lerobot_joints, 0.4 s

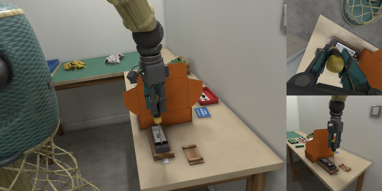R joints 147 29 26 131 -60 -44 49, 553 -175 211, 0 1 -100, -18 98 1, 31. Torso joints 656. Camera 456 -809 549, 9 90 -42, 98 -15 -12
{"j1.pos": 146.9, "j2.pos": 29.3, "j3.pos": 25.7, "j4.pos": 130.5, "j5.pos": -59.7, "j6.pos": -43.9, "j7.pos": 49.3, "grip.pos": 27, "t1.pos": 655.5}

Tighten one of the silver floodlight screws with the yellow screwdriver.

{"j1.pos": 149.2, "j2.pos": 23.3, "j3.pos": 21.1, "j4.pos": 130.3, "j5.pos": -53.1, "j6.pos": -38.2, "j7.pos": 73.1, "grip.pos": 19, "t1.pos": 655.5}
